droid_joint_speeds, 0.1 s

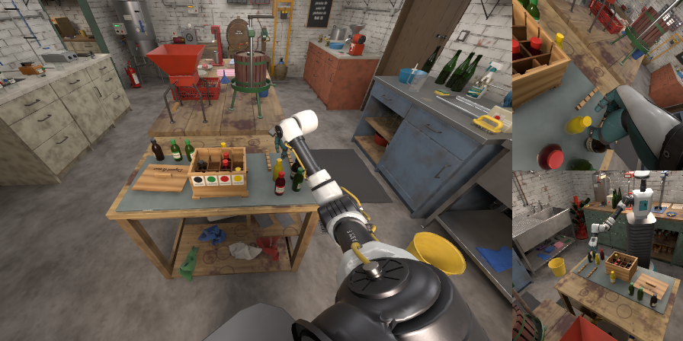R joints 34 41 83 32 -80 9, 553 -518 173, 0 0 -100, 96 -27 0, 19, tips 15 23 125, 15 70 126, 6 43 74, -10 40 66, -22 39 59. Torso joints 355. Base. Head -35 40. Camera 77 -54 664, 61 -43 -67, -57 -82 2

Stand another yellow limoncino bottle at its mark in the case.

[-0.05, 0.00, -0.01, 0.00, 0.06, 0.00, 0.81, 0.000, 0.000, 0.000, 0.000, 0.000, 0.000, 0.000, 0.000, 0.000, 0.000, 0.000, 0.000, 0.000, 0.000, 0.000, 0.000, 0.000, 0.000, 0.00, 0.00, 0.00]
